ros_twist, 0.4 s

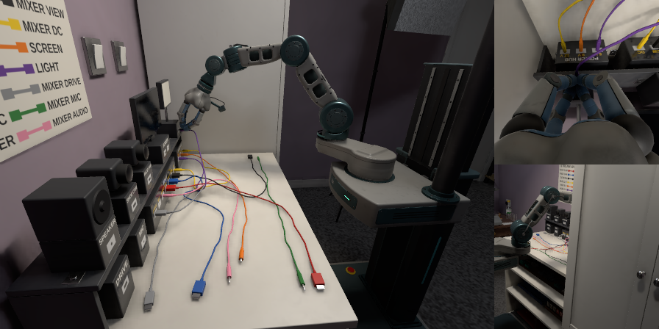R 696 -289 169, 51 -4 -86, 66 66 36, 0, tips 0 -11 159, 13 0 159, 0 8 157, -10 0 158. Base. Camera 553 721 430, -10 -91 -40, -99 10 1

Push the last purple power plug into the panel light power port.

twist: {linear: {x: 0.009, y: 0.002, z: 0.002}, angular: {x: 0.00, y: 0.00, z: 0.00}}
gripper: {position: 0.000}
thumb: {thumb_x: 0.000, thumb_y: 0.031, thumb_z: -0.031}
index: {index_x: -0.041, index_y: 0.000, index_z: -0.055}
middle: {middle_x: 0.000, middle_y: -0.042, middle_z: -0.054}
ring: {ring_x: 0.043, ring_y: 0.000, ring_z: -0.054}
cmd_vel: {linear: {x: 0.000, y: 0.000}, angular: {z: 0.000}}
